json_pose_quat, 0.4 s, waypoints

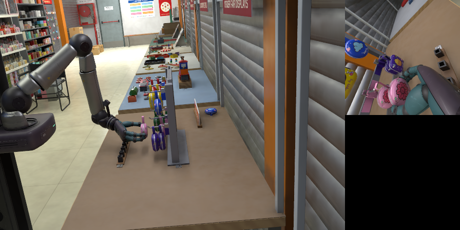R 543 115 94, 99 7 -15, 1 -94 -33, 63, tips 15 8 124, 24 86 126, 6 86 125, -10 43 56, -22 42 51. Base. Camera 705 -1354 617, -1 95 -30, 100 -1 -9
{"arm": {"position": [0.543, 0.115, 0.094], "rotation": [0.132, -0.750, 0.104, -0.639], "gripper": 0.063, "thumb": [0.015, 0.008, 0.124], "index": [0.024, 0.086, 0.126], "middle": [0.006, 0.086, 0.125], "ring": [-0.010, 0.043, 0.056], "little": [-0.022, 0.042, 0.051]}, "base": [0.000, 0.000, 0.000]}

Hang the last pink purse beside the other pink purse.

{"arm": {"position": [0.547, 0.119, 0.093], "rotation": [0.132, -0.744, 0.110, -0.645], "gripper": 0.048, "thumb": [0.016, 0.024, 0.123], "index": [0.023, 0.080, 0.126], "middle": [0.006, 0.079, 0.124], "little": [-0.021, 0.042, 0.051]}}
